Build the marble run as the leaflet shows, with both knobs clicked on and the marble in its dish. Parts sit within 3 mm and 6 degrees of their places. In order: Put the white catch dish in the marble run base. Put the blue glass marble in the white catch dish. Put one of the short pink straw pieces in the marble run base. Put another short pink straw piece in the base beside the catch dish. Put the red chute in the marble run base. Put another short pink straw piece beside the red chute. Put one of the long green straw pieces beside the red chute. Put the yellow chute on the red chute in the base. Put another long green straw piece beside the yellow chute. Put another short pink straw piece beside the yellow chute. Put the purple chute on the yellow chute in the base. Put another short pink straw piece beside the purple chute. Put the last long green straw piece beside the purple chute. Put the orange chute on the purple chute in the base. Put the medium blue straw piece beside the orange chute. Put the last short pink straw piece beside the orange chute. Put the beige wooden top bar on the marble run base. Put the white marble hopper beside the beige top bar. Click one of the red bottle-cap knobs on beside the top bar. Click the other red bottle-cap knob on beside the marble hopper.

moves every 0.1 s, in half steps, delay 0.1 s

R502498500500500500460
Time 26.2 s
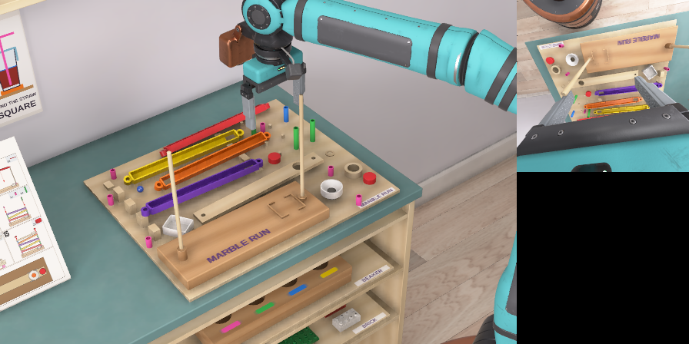C538 R498735599500600500422500438110

R489504495498496498460
R468514490496492497462
R444534485491486493500
R423556482489480489500
R410574477486476486500
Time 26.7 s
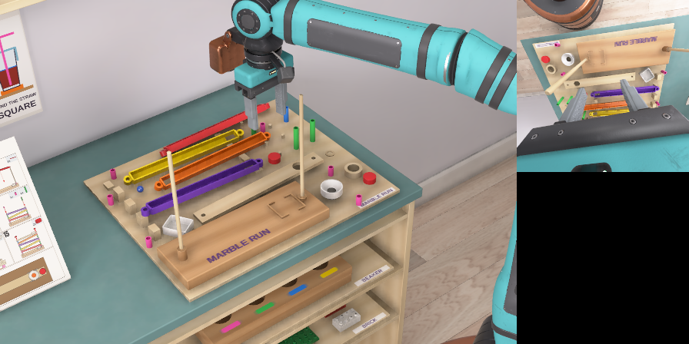C538 R491740597503600496426500433062

R404584476486474486500
R404588474486474484500
R404590474486474484500
R406592476486472484500
R406594478486472484500
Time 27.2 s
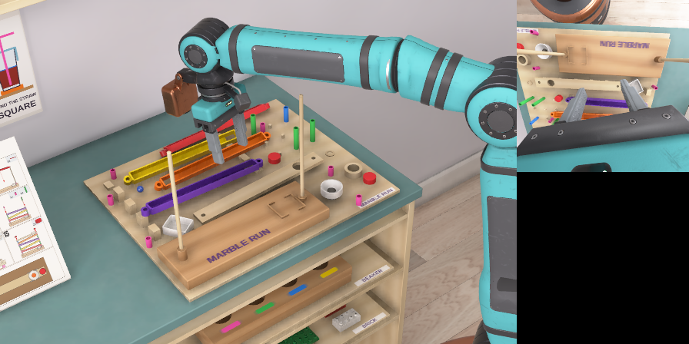C538 R473755593515598489437501422062

R410596477486472484500
R413598479487474481500
R415598481487474481500
R419596482489474481500
R431586485492478485500
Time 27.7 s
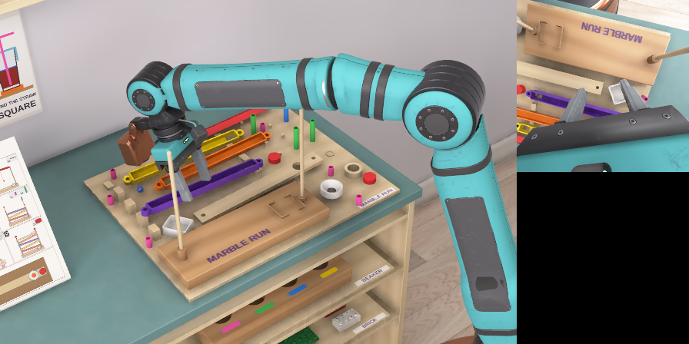C538 R455774589529594485453500412062

R446570487494482487500
R466546490495488493500
R481524496
hold
hold
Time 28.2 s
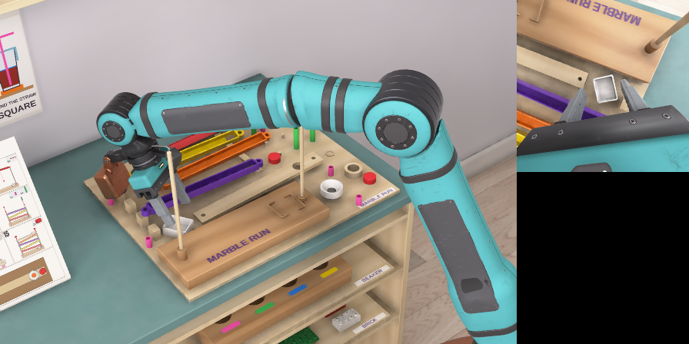C538 R446786587537591485462500407062

R502498498500500500500
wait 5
R504496499
R504494499
hold
hold
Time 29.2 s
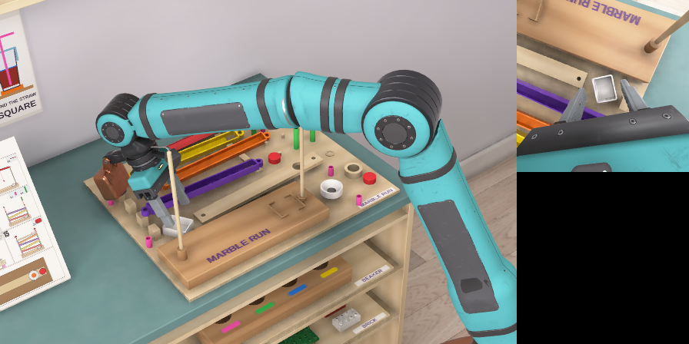C538 R446786587538591485462500407062

hold
R504500501
R504512501
R502524500
R502534500
R502534500
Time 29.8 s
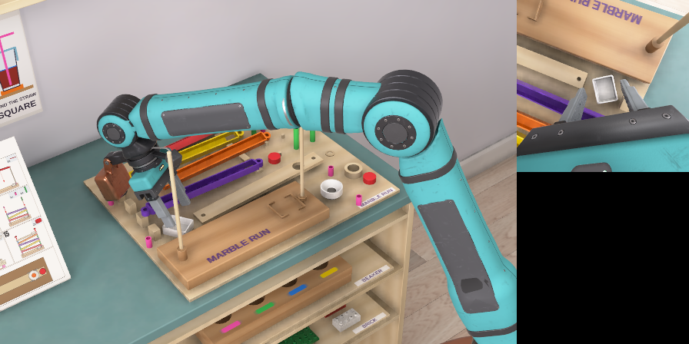C538 R446788587538591485462500407062

R502532500
R502528500
R502520500
hold
hold
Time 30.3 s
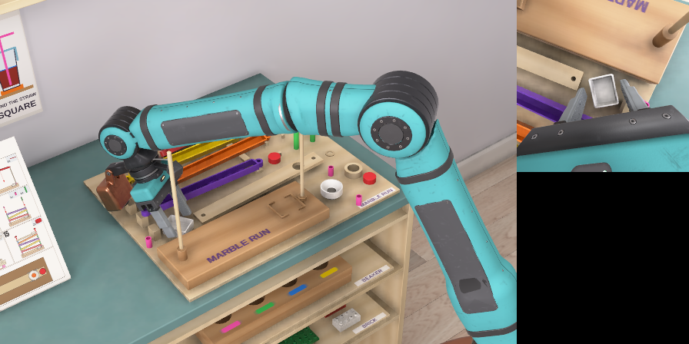C538 R446794587538591485462500407062

hold
R502496500500500500474
hold
hold
hold
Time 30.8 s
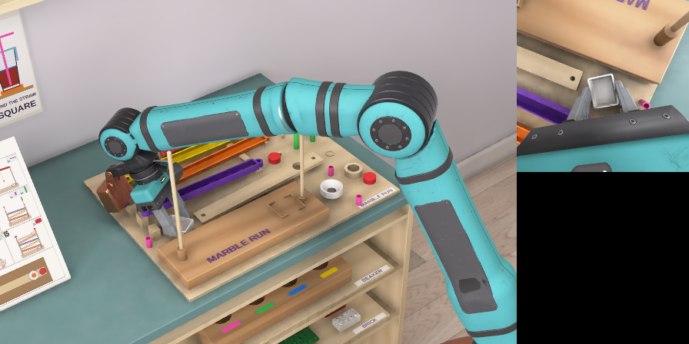C538 R446795587538591485462500407043

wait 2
R504474499500498500490
R506452501500496500500
R516434502500488500500
R531434504500480500500
R554448509500468500500
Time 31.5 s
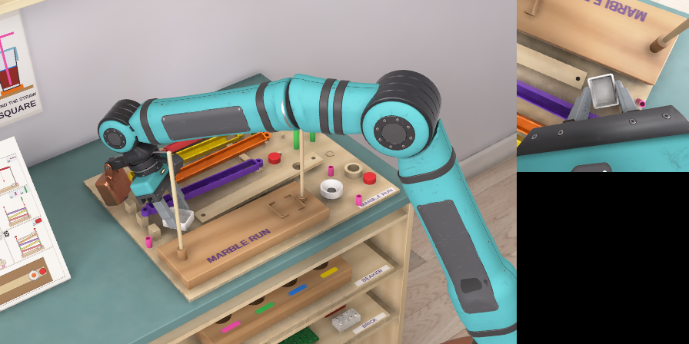C538 R448787588538591487467500406043

R576466512500460500500
R595480516500454500500
R605488517502450500500
R609490516502448500500
R611492516502448500500
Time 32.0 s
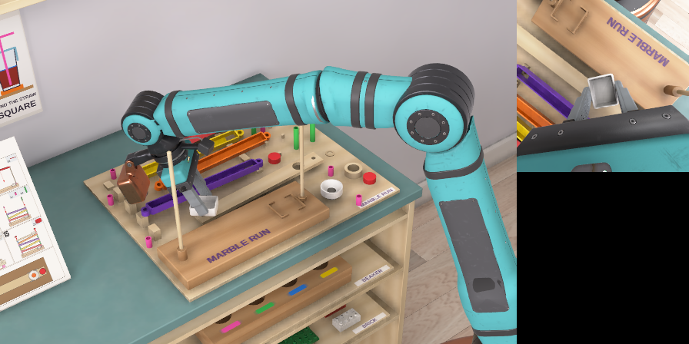C538 R463783590540591497493500400043

R611492518500450500500
R611494518500450500500
R611494518500450500500
R609494516500448500500
R607494516500450500500
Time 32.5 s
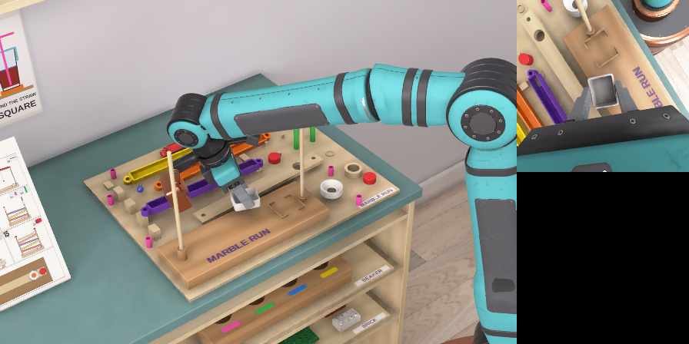C538 R486782594538591513531500405043

R603494515500452500500
R588494513500460500500
R568496509502468500500
R543496506500480500500
hold
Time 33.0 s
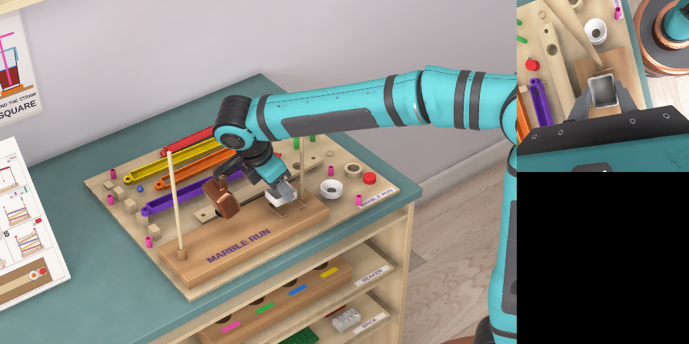C538 R502782596534591523555500416043

R510498501500496500500
hold
hold
hold
hold
hold
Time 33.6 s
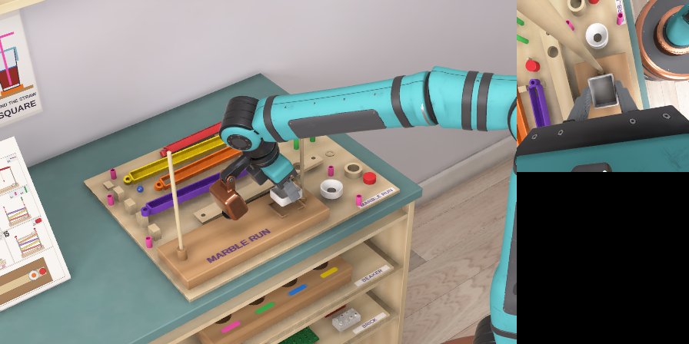C538 R503782596534591523556500417043

hold
R502504500
R502510498
R502516498
R502518500
R502518500
R502518500
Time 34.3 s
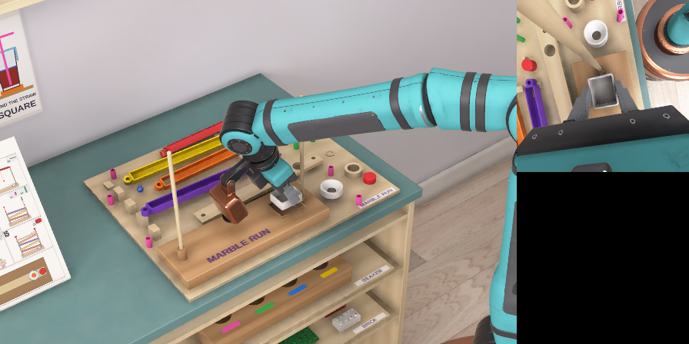C538 R503785596534591523556500417043

R502516500
R502516500
hold
hold
hold
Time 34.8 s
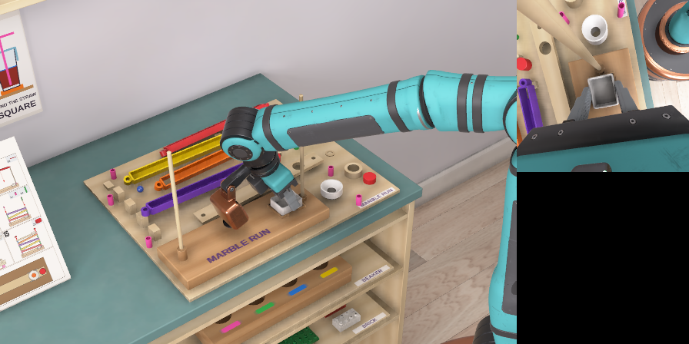C538 R503788596534591523556500417043

hold
hold
R502498500500500500511
hold
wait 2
R502486500
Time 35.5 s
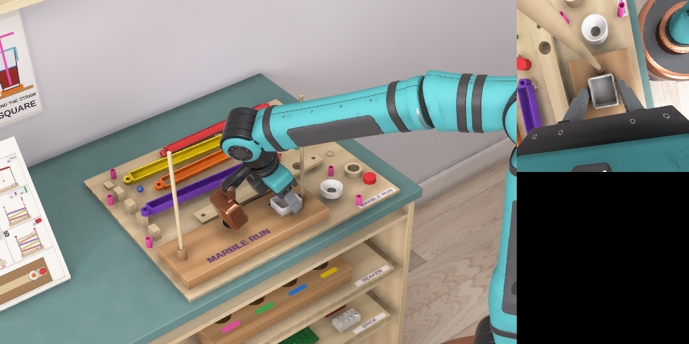C538 R503788596534591523556500417054

R502464500
R497448494500498502500
R486444486499492504500
R467456478497486504500
R444474475493478507500
